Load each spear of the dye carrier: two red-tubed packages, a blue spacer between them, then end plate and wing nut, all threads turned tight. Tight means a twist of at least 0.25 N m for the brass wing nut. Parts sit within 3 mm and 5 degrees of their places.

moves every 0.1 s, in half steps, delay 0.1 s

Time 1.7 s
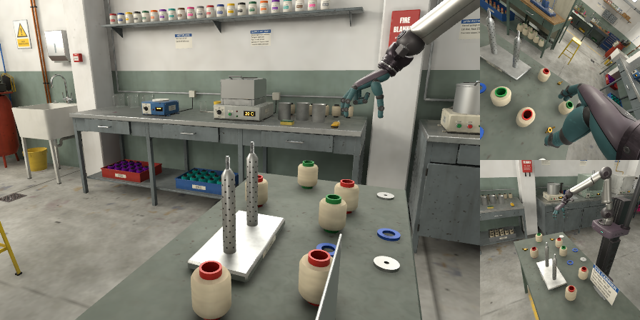C516 R592538506496599486406501534084t515498625i523596625m506599625r490540566l479539559e656438443

R474588514462480513500t500499500
R478592512462480511500
R484594510462480509500
R486594506464480509500
R488592500464480507500
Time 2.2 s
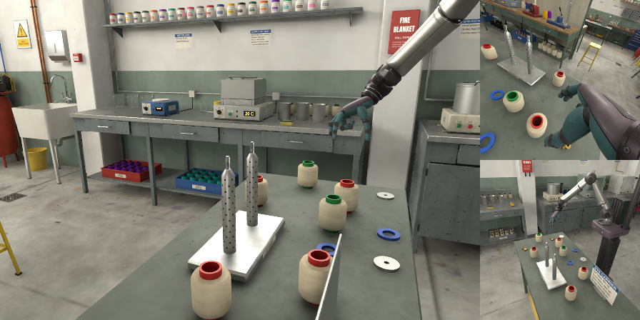C516 R586557509492591459402500520086t515496625i524597625m506598625r490540566l479539560e647452470

R488592494468482505500
R490580488474486502500
R494562484484492502500
R498538486
hold
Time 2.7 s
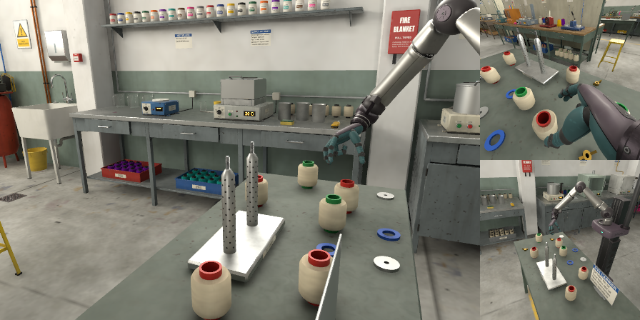C516 R583575507496579439400500507086t515496625i524597625m506598625r490540566l479539560e641471487

hold
hold
hold
R502498498500498500500
R502502496
R500516490
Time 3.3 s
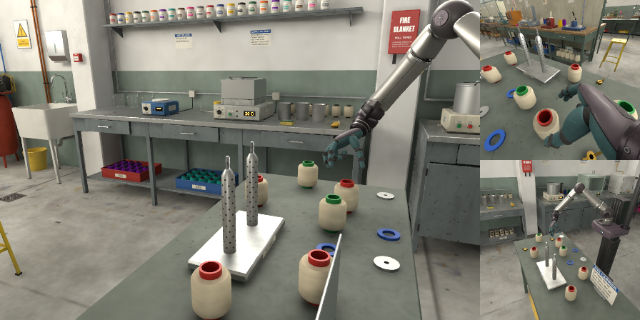C516 R583578506495579438400500507086t515496625i524597625m506598625r490540566l479539560e641473489

R498532480
R497550472
R497558464e482526510
R499562462
R499558462
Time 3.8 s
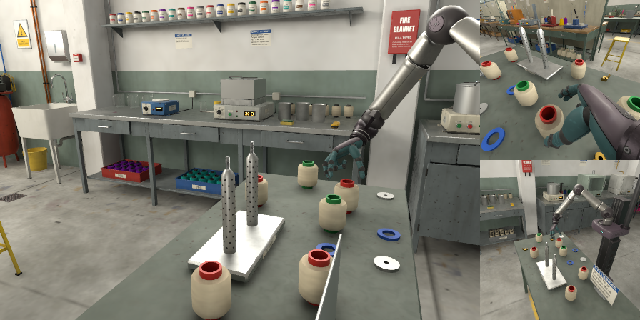C516 R583586502496579438400500506086t515496625i524597625m506598625r490540566l479539560e640476490

R499550468
R500538474
R500522484
hold
hold
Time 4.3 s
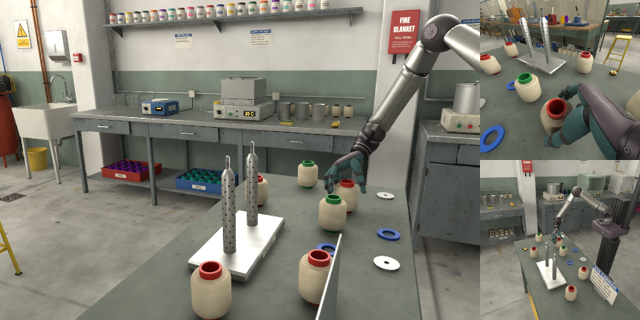C516 R582595497496579438400500506086t515496625i524597625m506598625r490540566l479539560e637481493

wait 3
R502498498
hold
hold
R502498498t500504500i500495500m500495500
hold
Rt500504500i500495500m500495500
Rt500504500i500495500m500495500
Rt500504500i500495500m500495500
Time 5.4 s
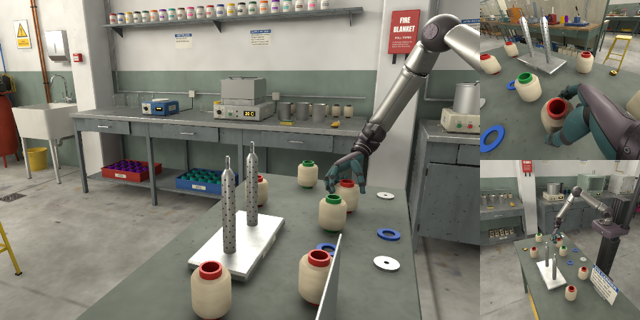C516 R582595496496579438400500506078t515500625i524593625m506593625r490540566l479539560e638481493

Rt500504500i500495500m501500500
Rt500504500i500495500m500501500
Rt500499500i500499500m500499500
Rt500507500i499496500m500495500l500500499
Rt501517500i499492500m500491499r500500497l500500497
Rt501523499i499489500m500489499
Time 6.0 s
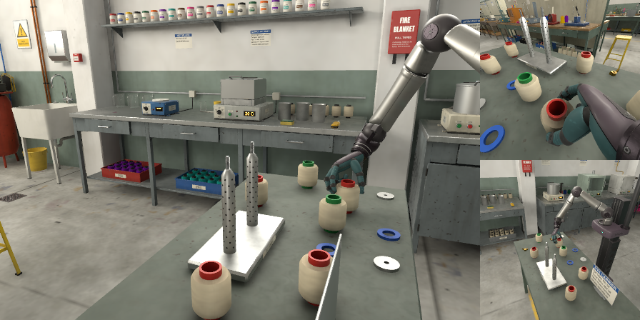C516 R582595496496579438400500506069t515504625i524587625m506589625r490540565l479539559e638481493

Rr500500497l501500497
Rt501522498i499488499m500488498r500500497l501500498
Rl501500498
Rr500500497l500500498
Ri499489500m500489499l500500498
Rr500501497l500500498
R502494498
R502490498l500501498
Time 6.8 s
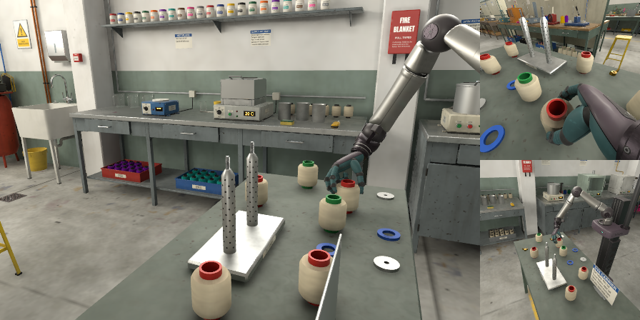C516 R582595496496579438400500506066t515506625i524586625m506588625r491540559l479539553e638481493

R502476498r499501499
R500458498
R490434490502502500500
R476414478500504498500r500501499l500501499
R453404463500510500500
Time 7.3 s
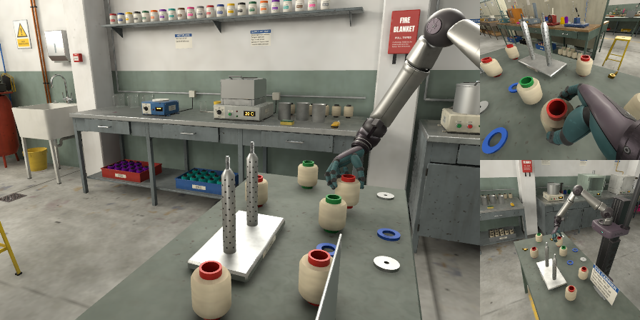C516 R582589496496579439400500507066t515506625i524586625m506588625r490541557l479540551e639476490

R437402449500516500500
R423408437500524500500
R417412432500528500500
R415418430500532500500e494436418
R413420428500532500500
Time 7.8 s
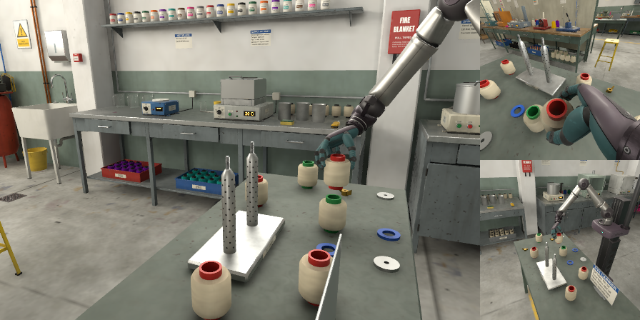C516 R570572487490579440401500517066t515506625i524586625m506588625r490542556l478541551e639461477

R411422426500532500500
R409424426500532500500
R409426426500532500500
R409428426500532500500
R407430424500532500500
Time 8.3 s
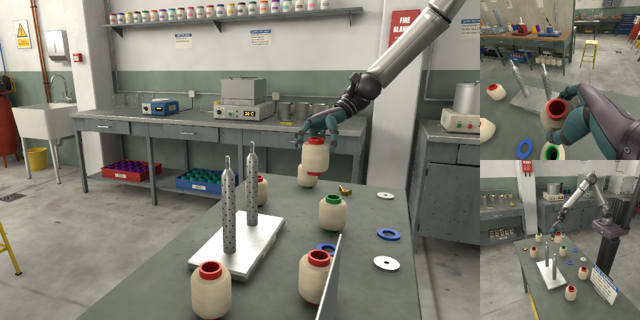C516 R548554471475579444409501542066t515506625i524586625m506588625r490542556l478541551e638450460

R407432424500534500500
R407434424500532500500
R411436428502532500500
R415442432502530502500
R421446435500528502500
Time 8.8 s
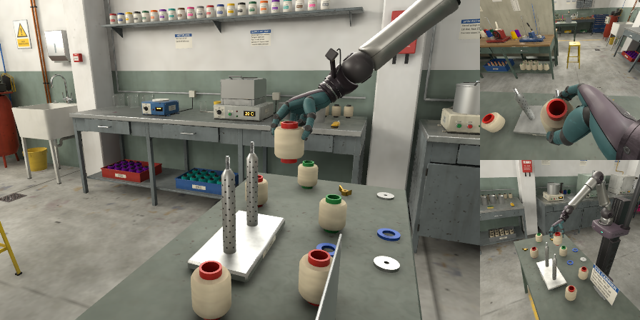C516 R528540455463579452421501562066t515506625i524586625m506588625r490542556l478541551e635445445

R427452439500524502500e456504383
R427454441500524500500e454514371
R425458437500524500500e451526365
R421460433500524500500e449540361
R415464430500522502500e445556367
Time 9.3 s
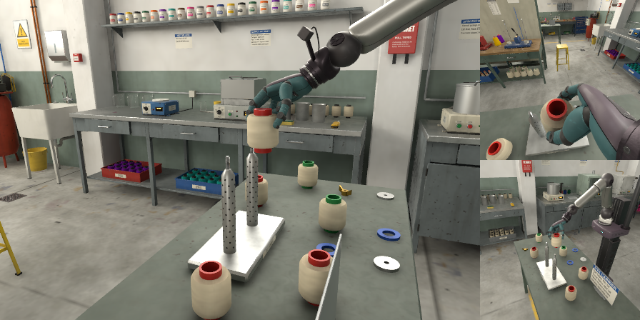C516 R510530443455580460434501575066t515506625i524586625m506588625r490542556l478541551e626446420

R415472432500518502500
R429488441
R449498459500506502500
R474504478
hold
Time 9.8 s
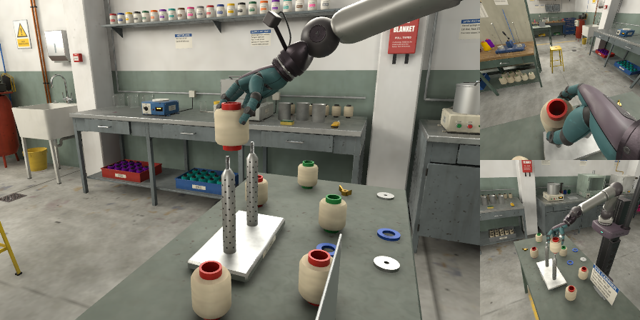C516 R493526430450579465443500582066t515506625i524586625m506588625r490542556l478541551e616458399

hold
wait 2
R504498502
R504498504
R506496506
hold
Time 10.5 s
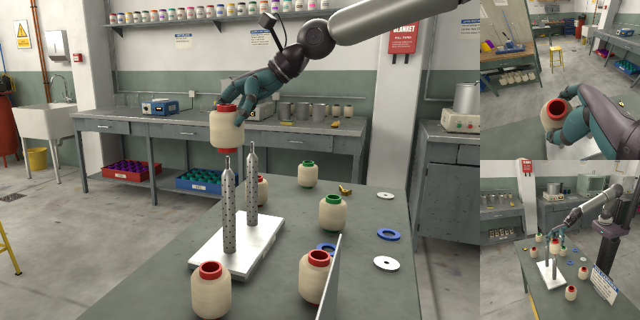C516 R492527429450579465443500582066t515506625i524586625m506588625r490542556l478541551e615459397

hold
hold
R502500500
R502510500
R500524500
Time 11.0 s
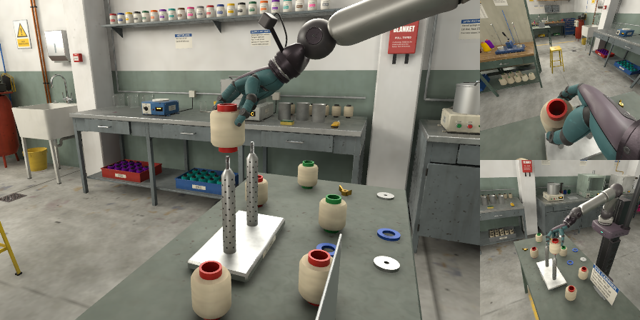C516 R492527429450579465443500582066t515506625i524586625m506588625r490542556l478541551e615459398

R502542500
R502554500
R504558500
R504556502
R504556502
